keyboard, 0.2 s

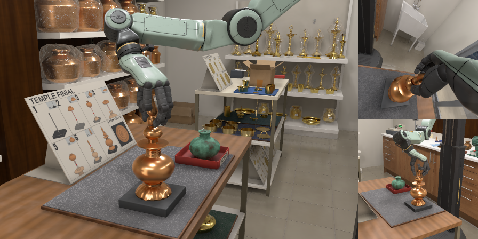R -67 225 854, 0 100 0, 66 0 -75, 38, tips 19 28 149, 31 84 150, 8 85 150, -13 49 79. Camera 476, 0 26 97, 100 -1 0

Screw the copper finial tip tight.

> x9 thumb 0 5 0 index 0 -4 0 middle 0 -4 0
